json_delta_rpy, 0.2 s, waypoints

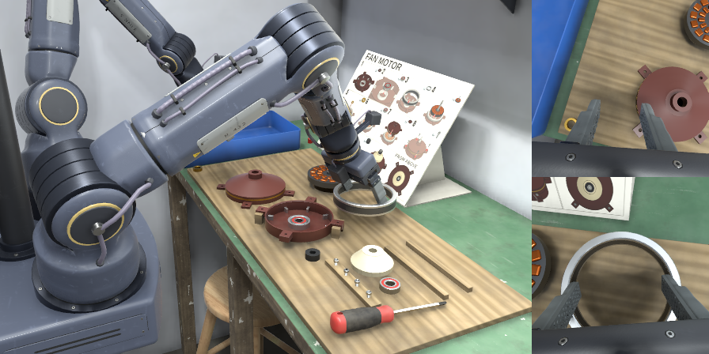R 637 -8 63, 49 10 -86, 19 -98 0, 93. L 436 293 134, 47 7 -88, 15 -99 0, 46. Base. Camera 9 -875 568, 38 83 -41, 91 -42 0

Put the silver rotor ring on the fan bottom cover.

{"right": {"position": {"x": -23.4, "y": 2.9, "z": 31.2}, "rotation": {"roll": -0.2, "pitch": -0.4, "yaw": 1.0}, "grip": 1.00}, "left": {"position": {"x": -0.4, "y": 0.0, "z": 0.2}}, "base": {"forward": 0.1, "left": 0.0, "turn_left": 0.0}}
